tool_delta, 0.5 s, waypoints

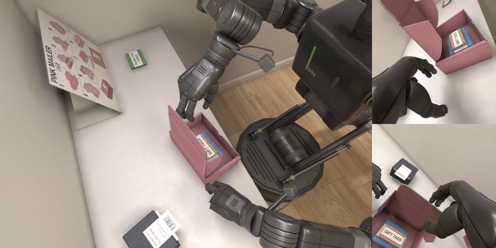R 9 492 325, -7 100 -6, -77 -10 -64, 39, tips 15 21 124, 24 75 126, 6 74 125, -10 40 65, -21 39 59. L 79 703 147, -11 99 12, 74 16 -66, 70, tips 15 -4 124, 24 -90 126, 7 -90 125, -10 -40 66, -22 -39 59. Base. Camera 781, -4 86 50, 100 5 0

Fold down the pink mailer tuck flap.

R497540499495500497490t500504500i500496500m500497500r499500500l500500500 L466444530507503530501t500501500i500499500m500499500l500500500 B500500500
